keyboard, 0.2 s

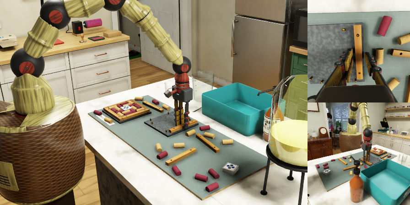R 98 789 1559, 0 100 0, 59 0 -81, 32. Base. Camera 832, -2 40 92, 100 5 0

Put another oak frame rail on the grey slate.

> r10 s3
